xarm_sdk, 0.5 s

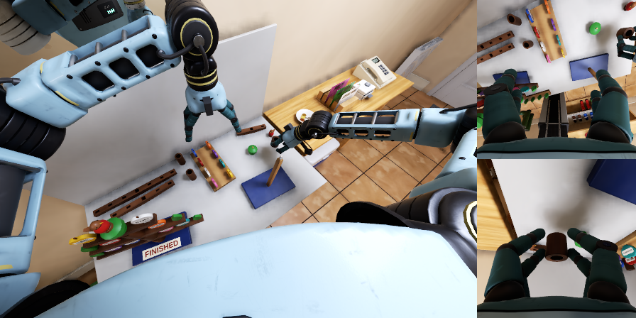R 472 -290 86, 39 24 -89, -53 85 0, 31, tips 19 -24 131, 19 24 131, -19 25 131, -19 -25 131. L 412 -19 333, 0 0 -100, 0 -100 0, 112, tips 19 66 131, 19 -66 131, -19 -66 131, -19 66 131. Base. Head -14 60. Camera 119 -18 661, 48 -12 -87, -24 -97 0
right.set_servo_cartesian([471.6, -290.4, 86.3, -179.9, 27.0, -147.9])
right.set_gripper_position(238)
right.move_thumb(18.6, -23.7, 130.6)
right.move_index(18.6, 23.8, 131.2)
right.move_middle(-18.6, 25.2, 131.5)
right.move_ring(-18.6, -25.3, 131.5)
left.set_servo_cartesian([411.5, -18.7, 332.7, -179.9, 0.1, 0.0])
left.set_gripper_position(850)
left.move_thumb(18.6, 66.1, 131.0)
left.move_index(18.6, -66.1, 131.0)
left.move_middle(-18.6, -66.1, 131.0)
left.move_ring(-18.6, 66.1, 131.0)
base.move(0.0, 0.0, 0.0)
head.move(-13.9, 60.1)

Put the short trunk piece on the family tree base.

right.set_servo_cartesian([417.1, -265.5, 197.3, -179.6, 27.7, -123.6])
right.set_gripper_position(241)
right.move_thumb(18.6, -23.9, 130.6)
right.move_index(18.6, 24.1, 130.8)
right.move_middle(-18.6, 19.2, 129.5)
right.move_ring(-18.6, -19.2, 129.5)
left.set_servo_cartesian([411.2, -18.7, 332.9, -179.9, 0.0, 0.0])
base.move(0.1, 0.0, 0.0)
